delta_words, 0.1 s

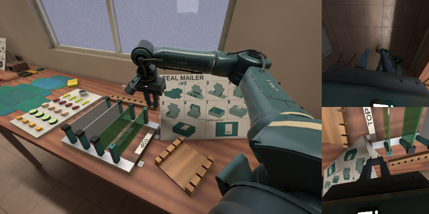R -34 310 449, 8 98 19, -93 1 37, 23. L -522 270 -86, 0 100 0, 59 0 81, 35. Base. Camera 486, 0 59 81, 100 0 0

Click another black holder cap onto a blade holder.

R left 30 up 1 away 30 cw 1 close 23 L up 1 B500500500
